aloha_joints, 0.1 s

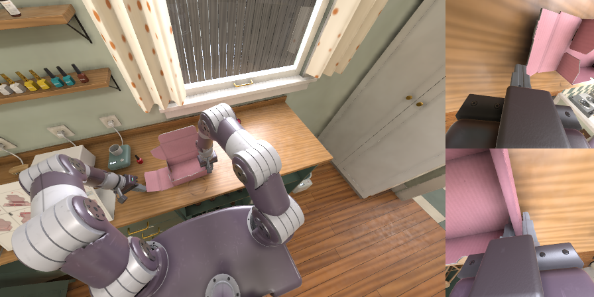R joints -17 45 30 84 -6 21 18, 445 -81 23, 0 -4 -100, 8 -100 4, 14. L joints 27 33 55 67 36 40 -53, 421 275 40, 4 -41 -91, 7 -91 41, 0. Torso joints 807. Base. Camera 11 -21 813, 55 -18 -81, -31 -95 0
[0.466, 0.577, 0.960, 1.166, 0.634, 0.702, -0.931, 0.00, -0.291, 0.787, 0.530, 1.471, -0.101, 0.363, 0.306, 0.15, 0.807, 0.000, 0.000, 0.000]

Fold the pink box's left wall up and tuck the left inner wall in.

[0.486, 0.610, 0.959, 1.133, 0.704, 0.791, -1.004, 0.00, -0.306, 0.800, 0.530, 1.456, -0.160, 0.377, 0.375, 0.05, 0.807, 0.000, 0.000, 0.000]
